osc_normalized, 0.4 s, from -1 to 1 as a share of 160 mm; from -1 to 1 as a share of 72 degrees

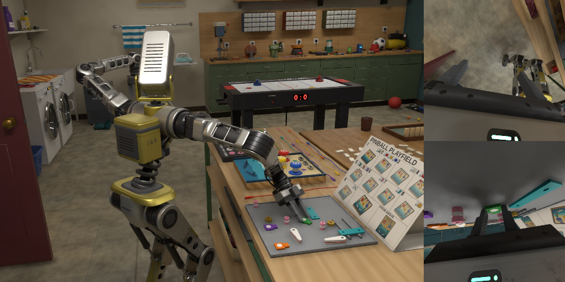R 213 -595 26, -12 -70 -71, 98 -18 0, 31. L 294 448 359, 0 0 -100, 0 -100 0, 110. Base. Camera -912 -1145 748, 71 63 -32, 65 -76 -3

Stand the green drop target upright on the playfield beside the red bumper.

[0.124, 0.071, 0.182, 0.000, -0.093, -0.053, 0.62, 0.000, 0.000, 0.000, 0.000, 0.000, 0.000, -1.00, 0.000, 0.000, 0.000]
